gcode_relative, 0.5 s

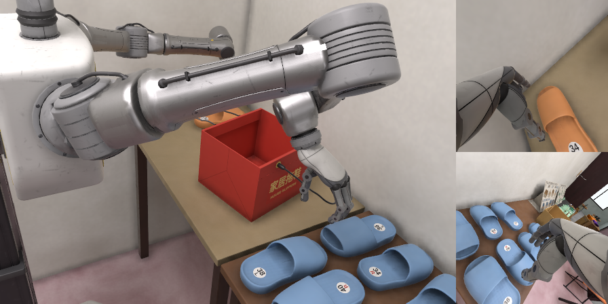R 551 -310 1040, 0 0 -100, 36 -93 0, 64, tips 12 11 134, 25 91 135, 7 91 135, -12 91 132. L 789 501 920, -14 11 -98, -99 7 15, 73, tips 9 10 133, 16 -111 135, 7 -47 80, -11 -43 71. Base. Camera -19 -800 1619, 45 71 -55, 87 -48 9

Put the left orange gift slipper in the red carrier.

T1 G91 G1 X0.2 Y-0.3 Z-0.2 A0.0 B0.0 C0.0 S64.1
T2 G91 G1 X3.0 Y-2.3 Z-68.1 A0.0 B0.1 C-0.5 S69.1
T2 M100 (thumb) 1.4 -5.1 0.2
T2 M100 (index) 0.0 3.2 1.1
